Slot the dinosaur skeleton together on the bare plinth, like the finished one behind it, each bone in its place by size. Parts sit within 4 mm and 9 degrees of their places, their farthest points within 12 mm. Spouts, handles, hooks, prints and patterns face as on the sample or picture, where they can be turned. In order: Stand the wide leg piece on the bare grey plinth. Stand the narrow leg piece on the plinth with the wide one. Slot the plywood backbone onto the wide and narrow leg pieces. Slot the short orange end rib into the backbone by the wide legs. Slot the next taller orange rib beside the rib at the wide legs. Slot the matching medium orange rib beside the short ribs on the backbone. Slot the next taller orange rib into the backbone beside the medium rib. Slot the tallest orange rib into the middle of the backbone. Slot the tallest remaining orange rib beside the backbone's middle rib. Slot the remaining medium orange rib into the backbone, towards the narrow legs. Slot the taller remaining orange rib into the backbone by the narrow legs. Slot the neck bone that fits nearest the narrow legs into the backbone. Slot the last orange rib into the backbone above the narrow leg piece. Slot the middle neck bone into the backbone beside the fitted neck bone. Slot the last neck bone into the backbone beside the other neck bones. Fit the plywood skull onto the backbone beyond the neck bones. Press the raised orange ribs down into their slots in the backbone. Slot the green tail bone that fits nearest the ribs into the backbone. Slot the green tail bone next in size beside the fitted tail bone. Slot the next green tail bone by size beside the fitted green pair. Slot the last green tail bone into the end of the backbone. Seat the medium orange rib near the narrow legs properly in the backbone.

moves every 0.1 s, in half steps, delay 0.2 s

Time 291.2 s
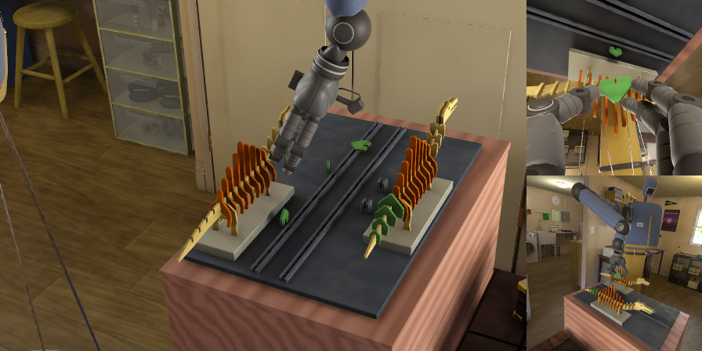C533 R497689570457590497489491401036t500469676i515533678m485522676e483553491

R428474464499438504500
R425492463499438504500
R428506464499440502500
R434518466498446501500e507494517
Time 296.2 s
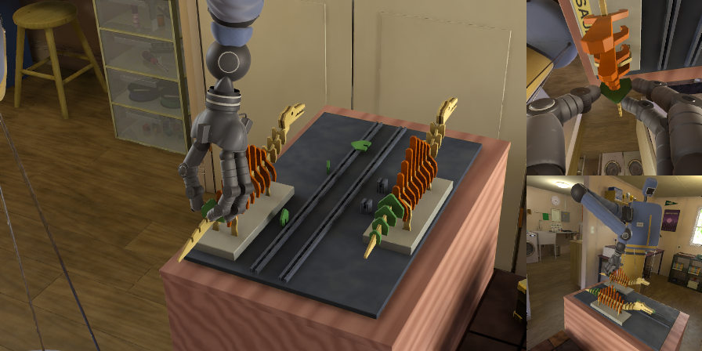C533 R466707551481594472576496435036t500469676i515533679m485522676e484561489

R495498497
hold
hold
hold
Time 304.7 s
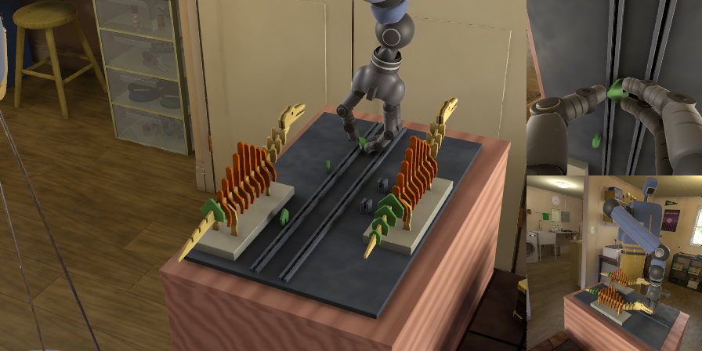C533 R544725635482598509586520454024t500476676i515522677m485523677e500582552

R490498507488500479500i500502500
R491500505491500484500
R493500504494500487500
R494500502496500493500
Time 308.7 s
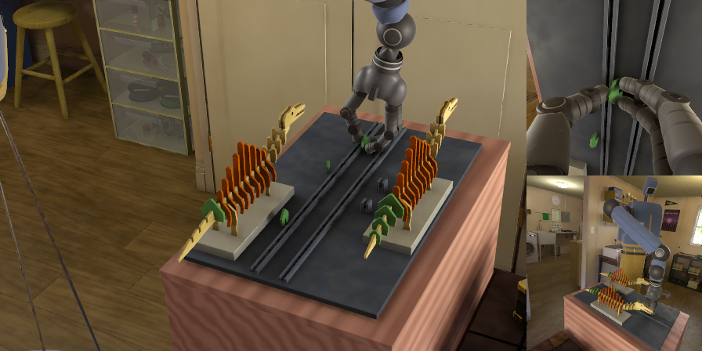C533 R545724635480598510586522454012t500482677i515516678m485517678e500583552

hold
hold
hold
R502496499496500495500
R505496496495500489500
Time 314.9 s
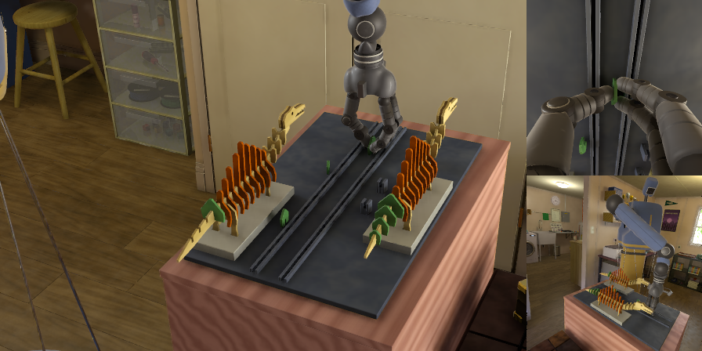C533 R548725633504600497588495452001t500488676i515512677m485511678e500577555

R496496501i500503500m500503500
R496492501t500498500i500502500m500503500
Rt500498500
R499494502m500502500
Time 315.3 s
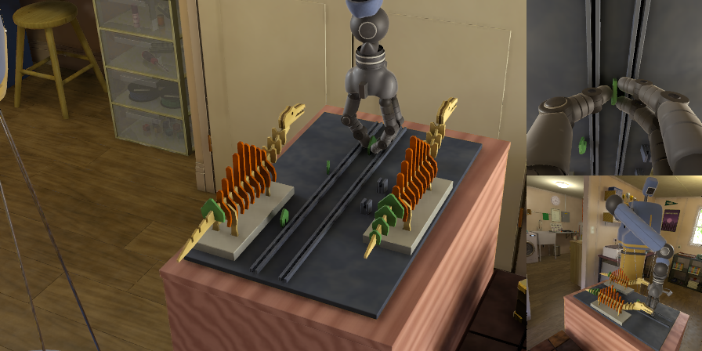C533 R548725633503600497588496453007t500485676i515515677m485514678e500577555

Rt500498501i500501501
hold
hold
hold
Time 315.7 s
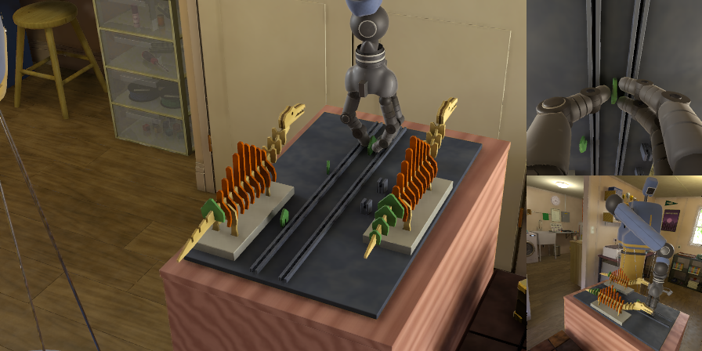C533 R548724633504600497588496453011t500483676i515516678m485516678e500577555

R496492501t500497500i500503500m500503501
R498486501t500488500i500511500m500512501
R498480501t500483500i500517500m500518500
R496474501t500486500
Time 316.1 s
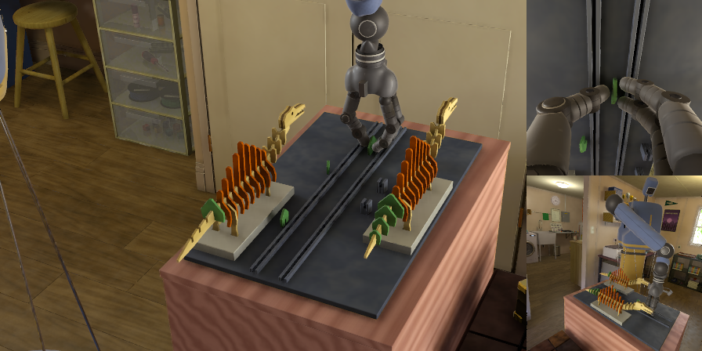C533 R548723633504600497588496453015t500480677i515518678m485518678e500576555

R496468501
R498464501
R499472502500502500500
R497484503498508501500
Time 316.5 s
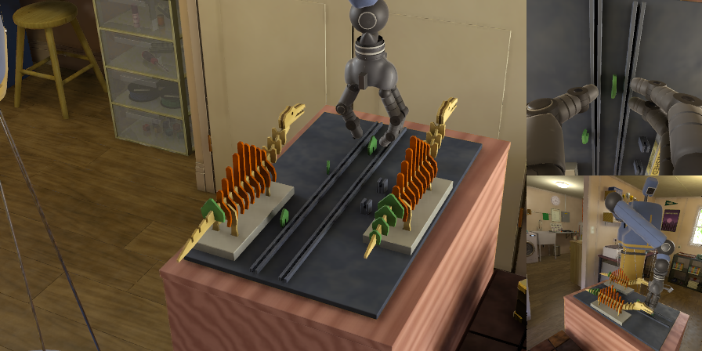C533 R548718633504600497588496453047t500464677i515534678m485534678e500572553

R497494503497516503500
R499498502495524504500
R499498502493536504500
R497496503493544504500
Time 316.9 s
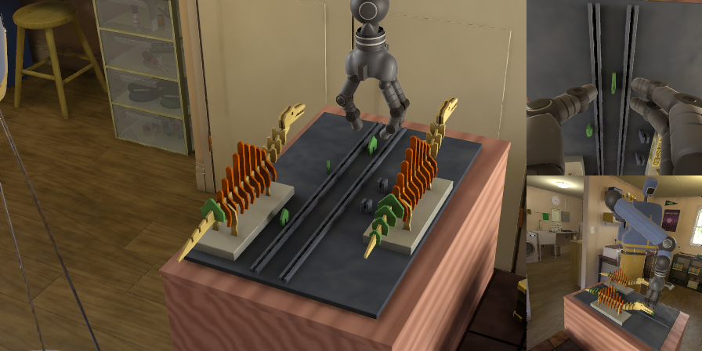C533 R548715633502600496583496445048t500464677i515534678m485535678e500572555

R499496502491550505500
R497498503491552507500
R497498505491552507500
R500498500492554508500
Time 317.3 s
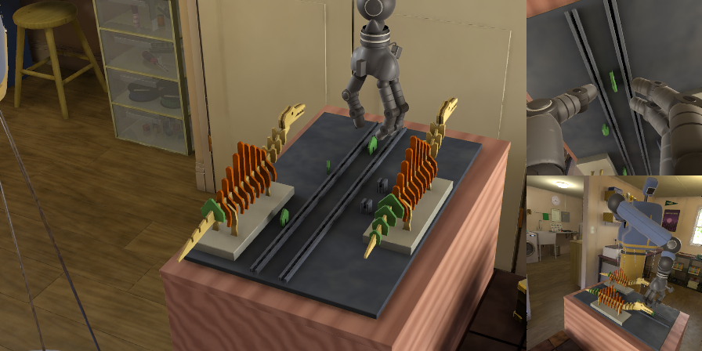C533 R548715633496599490560495420048t500464677i515534678m485535678e500577560

R499498502494554510500
R498498501494554510500
R498496501496554509500e499516525
R498498501496554509500
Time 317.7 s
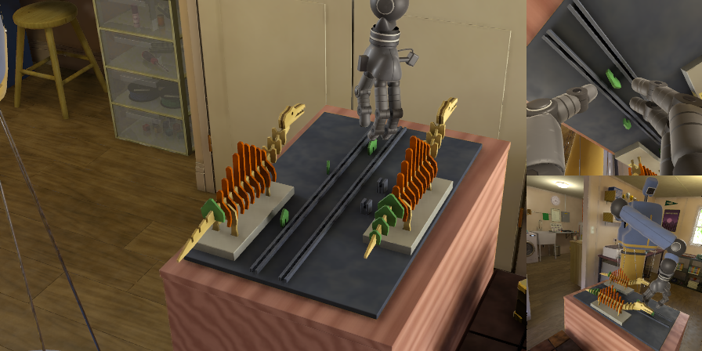C533 R548715634485598489523493403048t500464677i515534678m485535678e500584564

R501496502498554509500e499516511
R498500501501552510500e500516500
R499496498501552510500
R499494498503554510500
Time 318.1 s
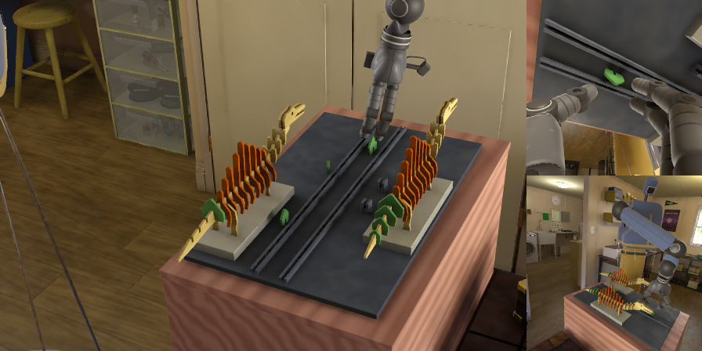C533 R548716634474597496482491402048t500464677i515534678m485535678e500586564

R498500499505552511500e501524466
R496498499505548509500
R496496501504542507500
R496498499504534505500
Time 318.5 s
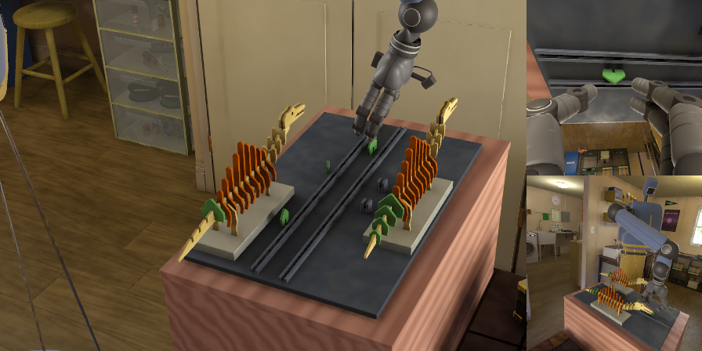C533 R548715634467594510446490417048t500464677i515534678m485535678e500589555

R496498501503522503500
R496496501503512503500
R498496501502506501500
hold
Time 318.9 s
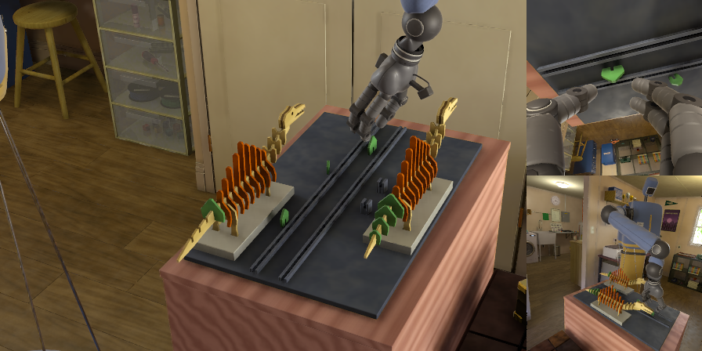C533 R548715634467593519429489430048t500464677i515534678m485535678e500593547

hold
hold
R497500503
R495504504
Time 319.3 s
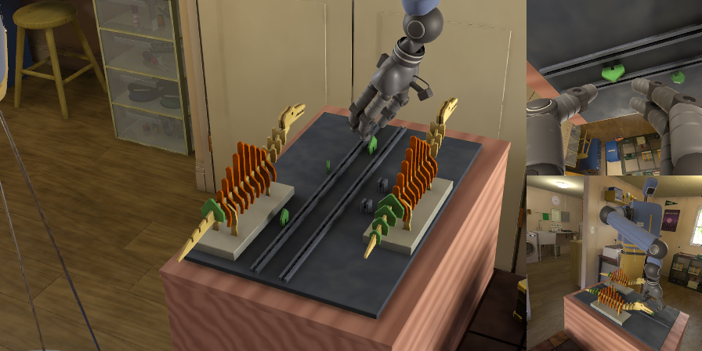C533 R548715634467592520428489432048t500464677i515534678m485535678e500593546

R495510504
R496516501
R498522501
R498526501
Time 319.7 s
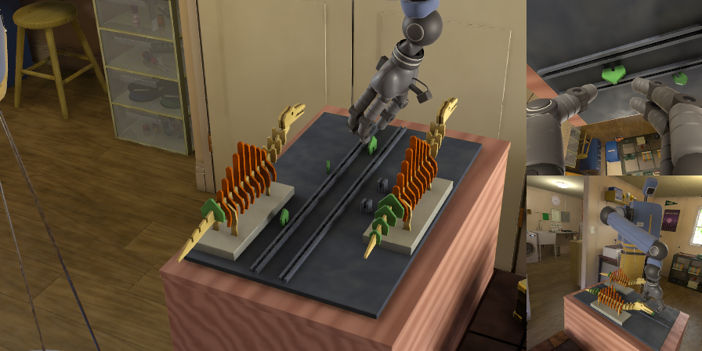C533 R548719634467592520428489432048t500464677i515534678m485535678e500595547

R496522501
R496516501
R496510501
R496506501
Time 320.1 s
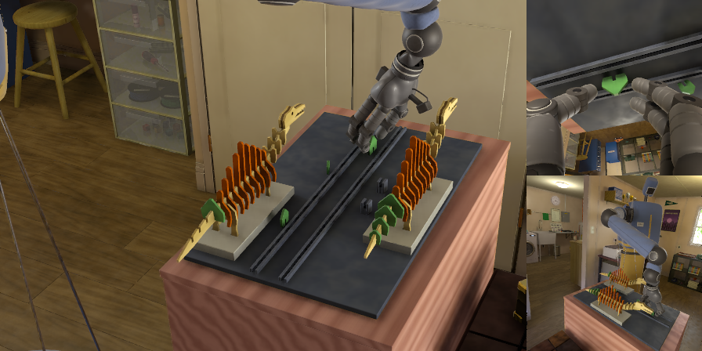C533 R548723634467592520428489431048t500464677i515534678m485535678e500598549

hold
hold
Rt500505500i500495500m500496500
Rt500513500i500488500m500488500
R498498501
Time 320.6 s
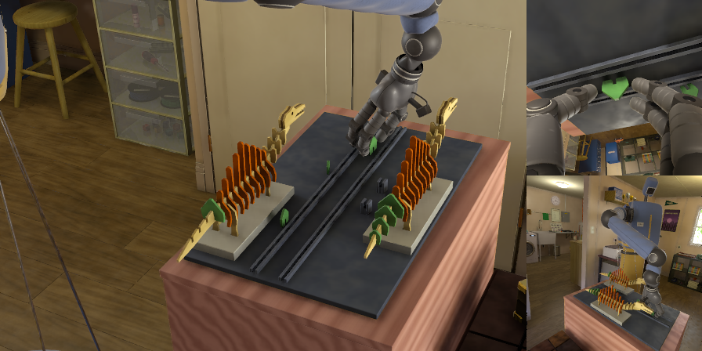C533 R548724634467592520428489432048t500464677i515534678m485535678e500599549

Rt500506500i500494500m500495500
R496498501500498500500i500496499
Rt500506498i500494498m500499500
Rt500509497i500491497m500496499
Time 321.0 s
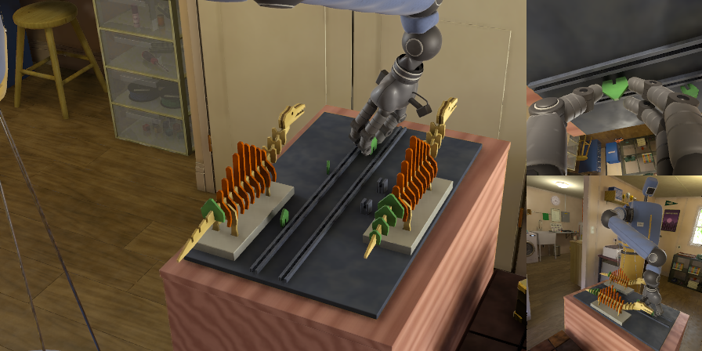C533 R548724634467592520428489431032t500472678i515528679m485525678e500599549

Rt500511496i500489497m500494498
hold
Ri500488497
hold
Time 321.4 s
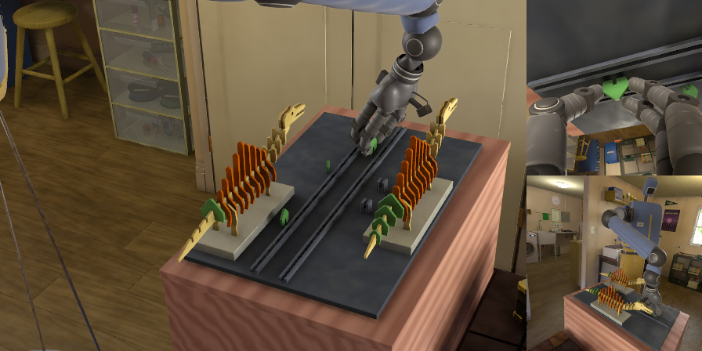C533 R548724634467592520429489431028t500474677i515528679m485521677e500599549

hold
R496490501
R496478501
R495462497
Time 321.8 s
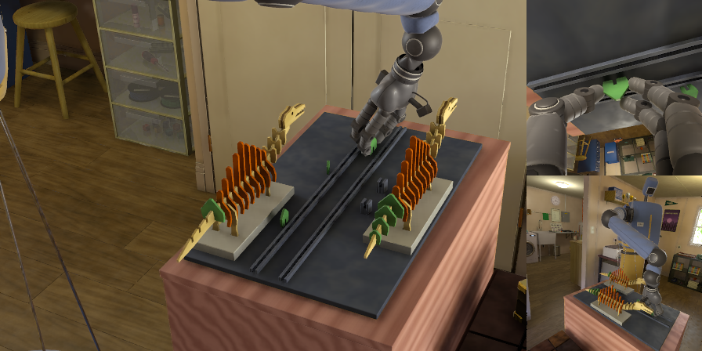C533 R548724634467592520429489431027t500475676i515529679m485519676e500599549

R490446493499496498500
R476424482500488500500e502448477
R461412465500480500500e502432464
R444404447500472500500e496426447
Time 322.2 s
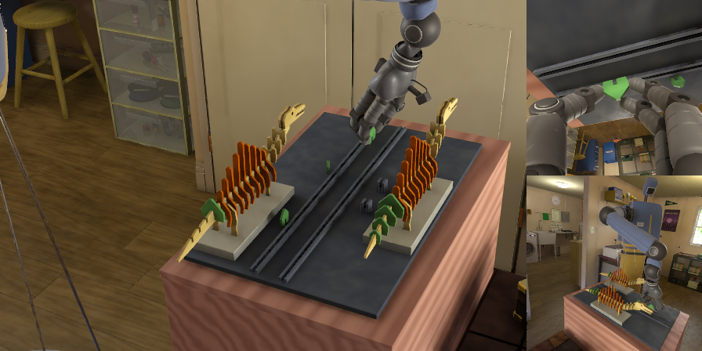C533 R545711631467592518433490427027t500475676i515529679m485519676e500590543

R429400433501464502500e491426440
R418408421499456502500e488428443
R412414415499452502500e484428442
R407428412499452502500e480430443
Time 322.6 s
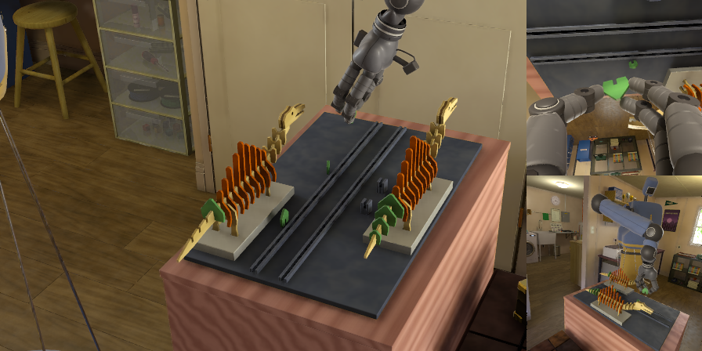C533 R532693617464593510452491413027t500475676i515529679m485519676e498573527

R406446410497452505500e480444450
R409466413497452505500
R409482413497452503500
R407492412497452503500
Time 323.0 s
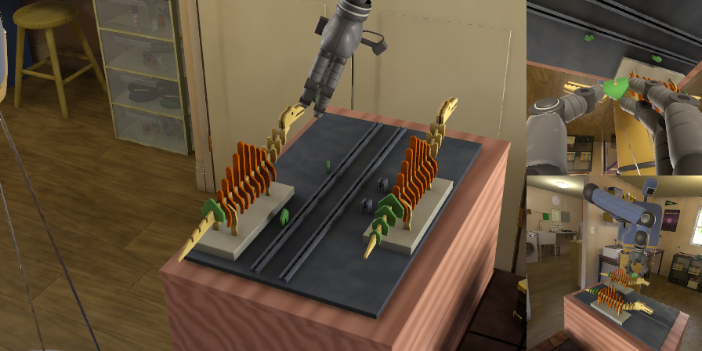C533 R512681597463593496486490401027t500475676i515529679m485519676e493560512

R407496412497452503500t500508498i500487496
R409498413499452502500e478482450
R407498412499452502500e475482449
R405500413497452503500e475488449
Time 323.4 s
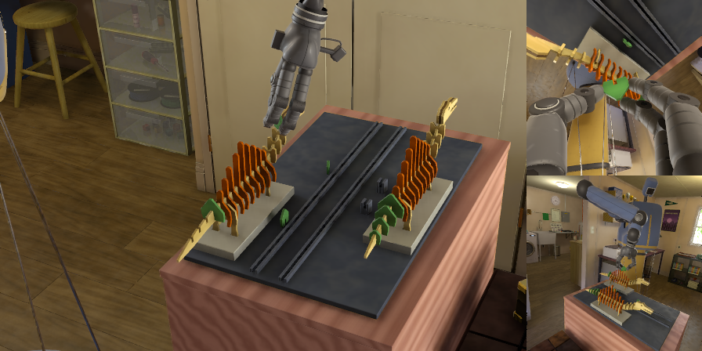C533 R493680577466593483521490403027t500474677i515529679m485519676e487555499

R407506414496452501500e474488453
R415518418498454501500e475464472
R421532427498460501500e483454492
R439548445499468502500e496484501
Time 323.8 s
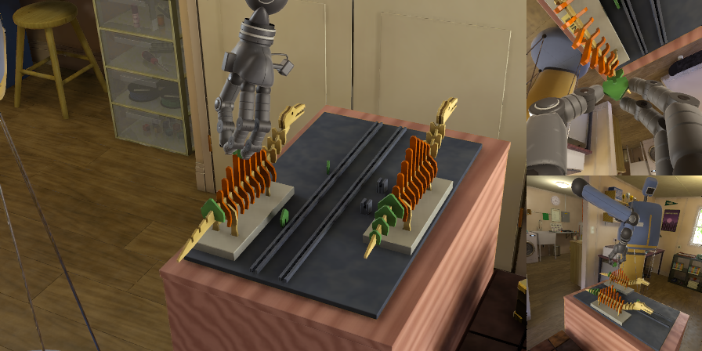C533 R474682557475593472554489417027t500474677i515528679m485519676e481549489

R455562459499476502500e506524498
R472562475498486501500
R486552487
R493536496500498500500
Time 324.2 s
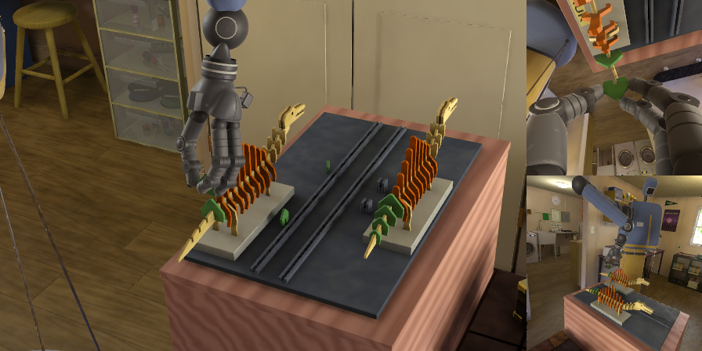C533 R464695547480592466569489428027t500474677i515528679m485519676e482551490

R494520502
R497506503
hold
hold
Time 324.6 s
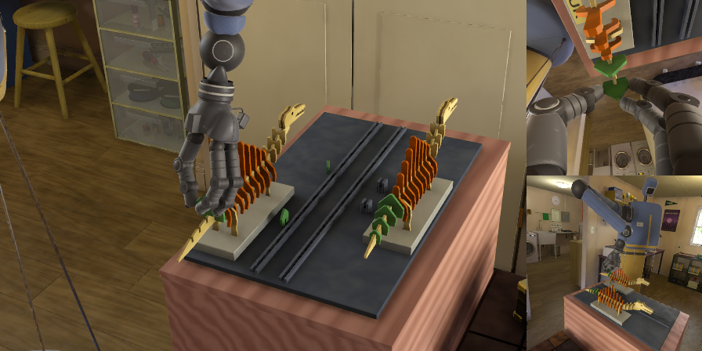C533 R463701546480592466570489429027t500474677i515528679m485519676e483555491

hold
R498504501499500498500
R496508501
R496508501
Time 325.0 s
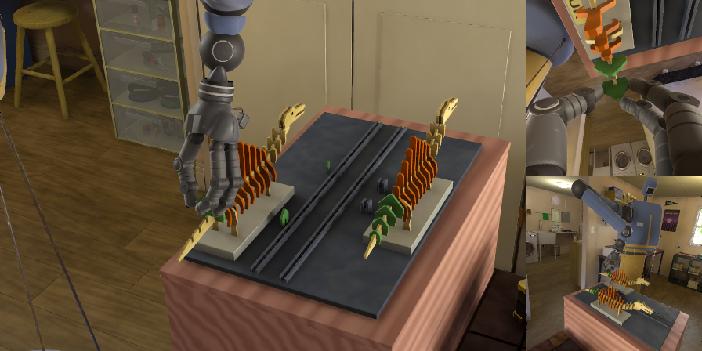C533 R463701546481592466570489429027t500474677i515528679m485519676e484556491

R497506503
R497506503
R498506501
R498504501
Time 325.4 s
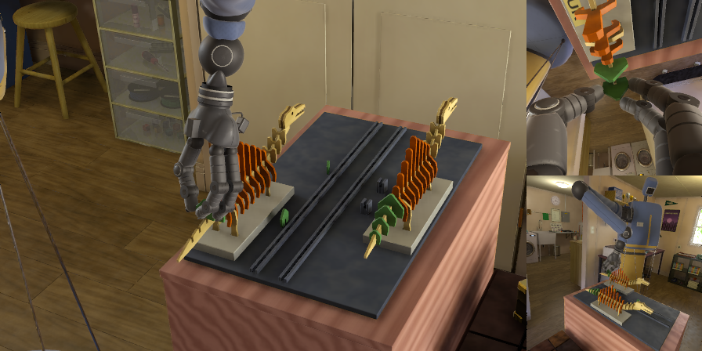C533 R463704546481592466570488429027t500474677i515529679m485519676e484557492

hold
hold
hold
R497502503503500497500
R496506501505500496500
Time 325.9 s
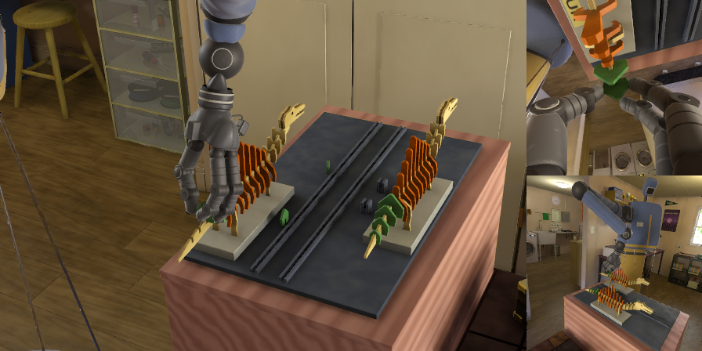C533 R463704546481592466570488429027t500474677i515529679m485519676e484558491

R496506501
R496502501502500499500
hold
hold
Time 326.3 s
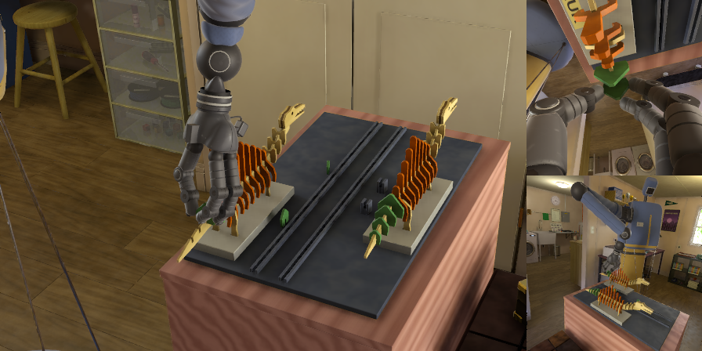C533 R463706546482593468569489429027t500475677i515529679m485519676e483559489

R496504501503496497500
R496508501507494496500
R496506501
R497502503502498499500
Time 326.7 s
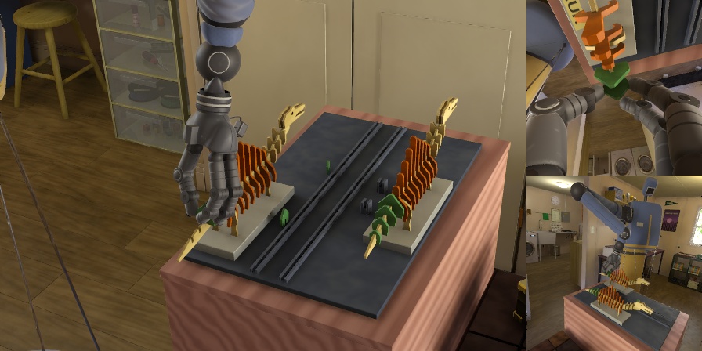C533 R463706546484594470571490430027t500475677i515529679m485519676e482560487

hold
hold
R496500501
hold
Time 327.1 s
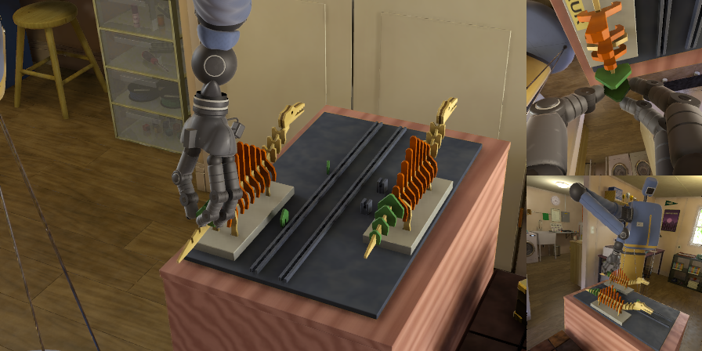C533 R463707546485595471571491431026t500475676i515530679m485519676e482560486

hold
R496500501
hold
hold
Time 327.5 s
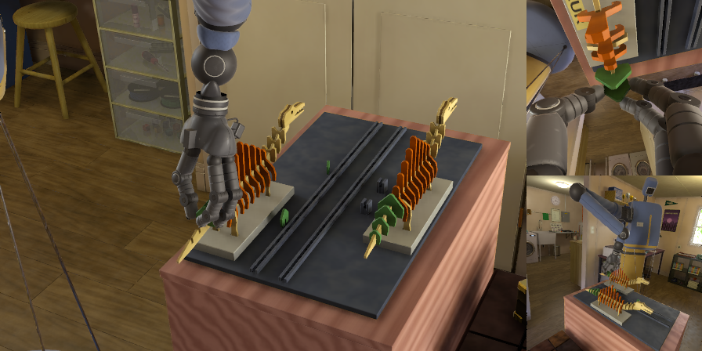C533 R463707546485595471571491431026t500475676i515530679m485519676e482560486

hold
R496498501
R496496499
hold
R498496501
R498496501
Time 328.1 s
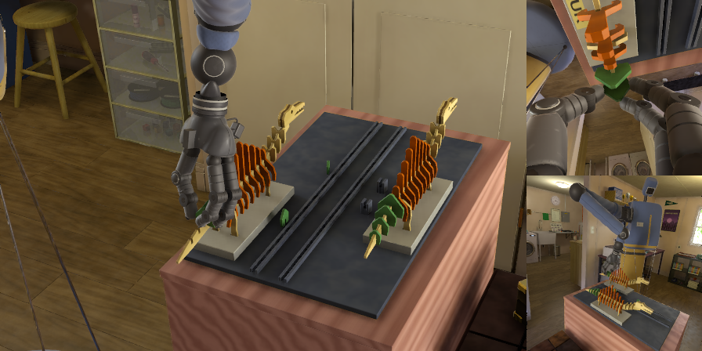C533 R462707546485595471571491431027t500475677i515529679m485519676e482560486

Rt500507498i500485495
hold
hold
R496498501i500487496
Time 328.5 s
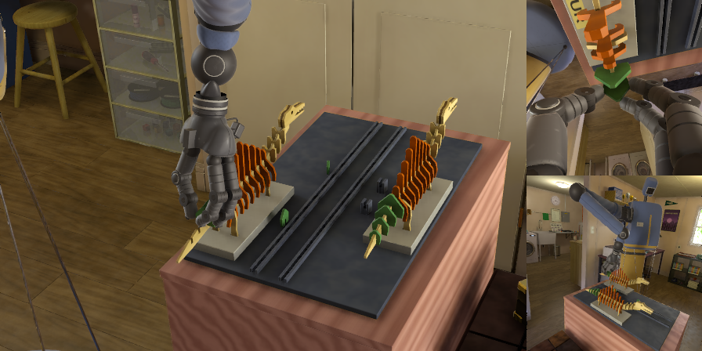C533 R463707546485595471571491431027t500475677i515529679m485519676e482560485

R496500501
R496502501
R496504501e501500502
R499504502e501502504
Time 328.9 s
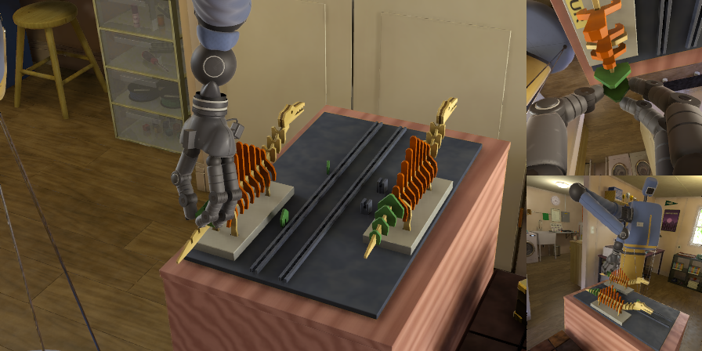C533 R462707546485595471571491431027t500474677i515529679m485519676e482560485

R499502502
hold
hold
hold
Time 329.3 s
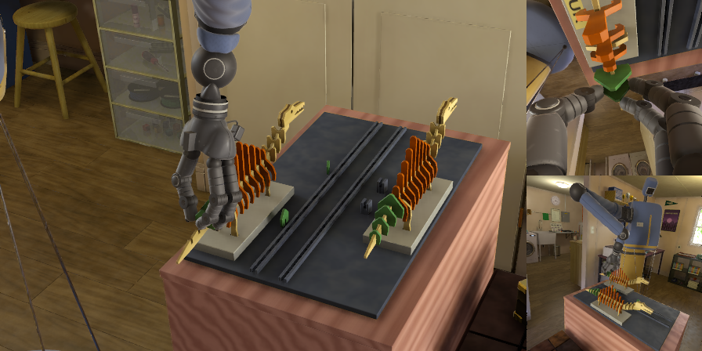C533 R462708546485595471571491431027t500474677i515529678m485519676e482560486

hold
R497500503
R497502503
R498502501
R498502501
R496502501
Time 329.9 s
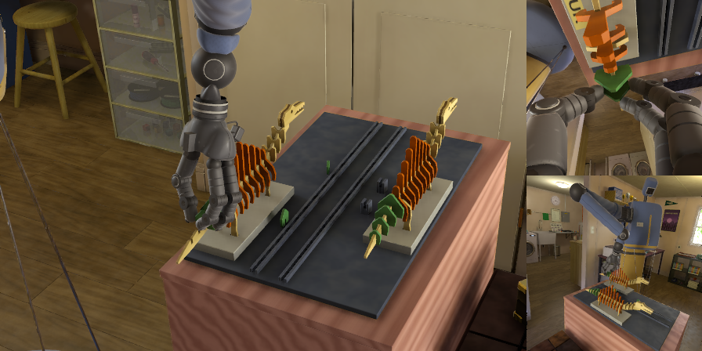C533 R462709546485595471571491431027t500474677i515529678m485519676e482560486

R497502503
hold
hold
hold
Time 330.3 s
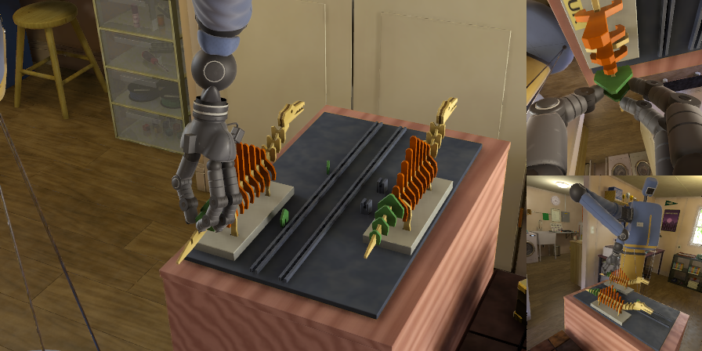C533 R462709546485595471571491431027t500474677i515529678m485519676e482561487

R496498501
R496496501
R496494501
hold
R496496499
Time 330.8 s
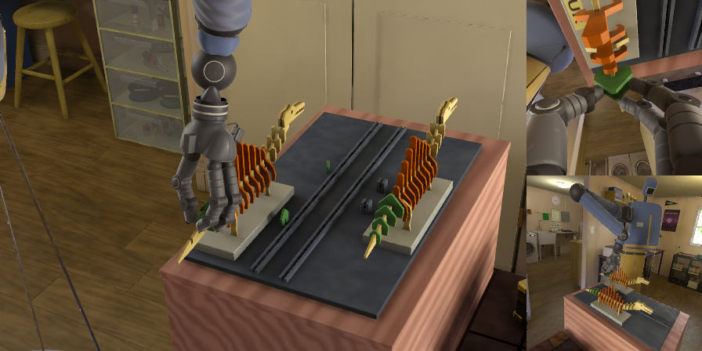C533 R462709546485595471571491431027t500474677i515529678m485519676e482561486

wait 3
Rt500504499i500493498
Rt500501500i500499500
Rt500499500i500501500m500502500
Rt500497500i500503500m500503500
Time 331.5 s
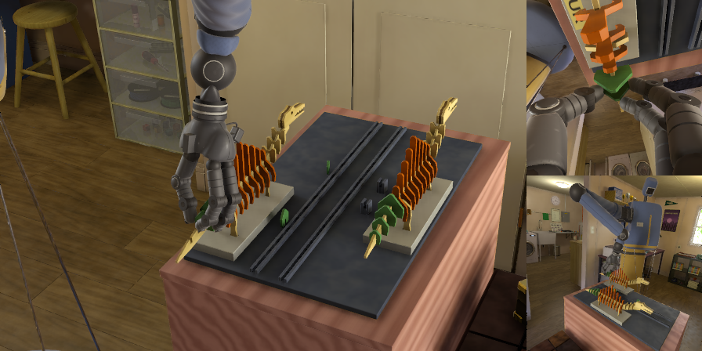C533 R462709546485595471571491431028t500474677i515529679m485519676e482561486

Rt500496499i500504499m500505500
Rt500496500i500504500m500504500
Rt500497500i500501500m500506501
Ri500498500m500505501
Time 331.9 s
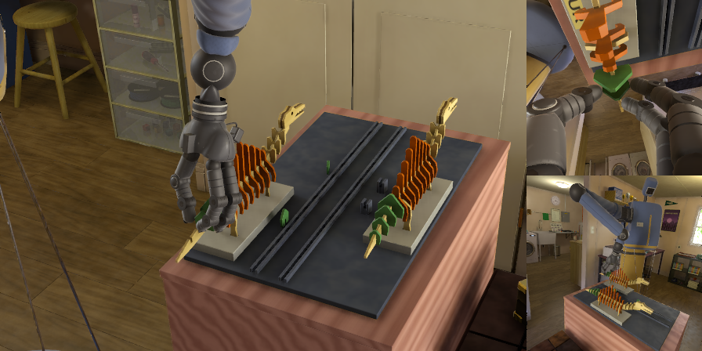C533 R462709545485595471571491431036t500470677i515533678m485523676e482561486

Ri500497500m500505502
hold
R499496502
Rm500501500
R499492502
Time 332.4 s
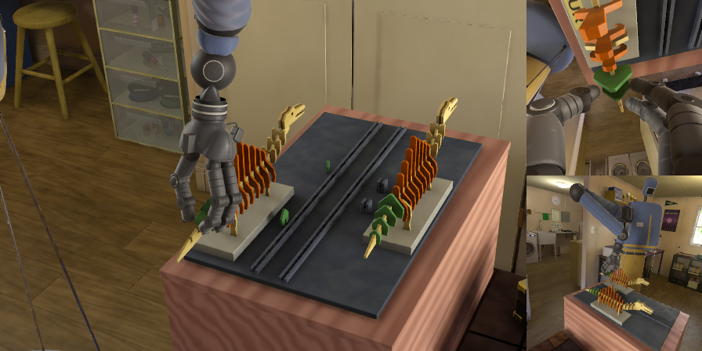C533 R462709546485595471571491431039t500468677i515531678m485529678e482561486

R496486501
R499470502500502500500i500499500
R506452507500508500500
R513436511498518501500e484460488
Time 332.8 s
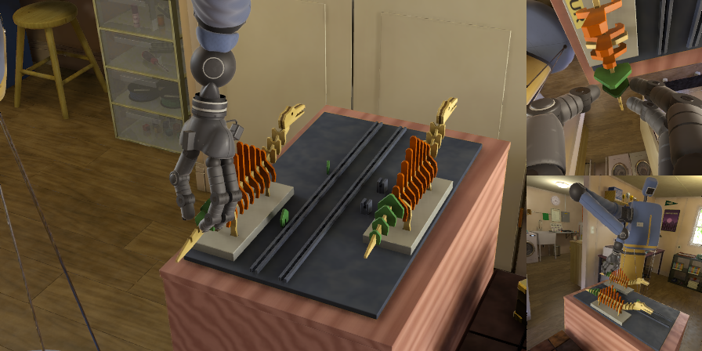C533 R462706546484595472571491430040t500468677i515531678m485530678e481559485

R521424517496528501500
R530426525495540504500
R539440528495550505500t500501500
R546458531495554505500
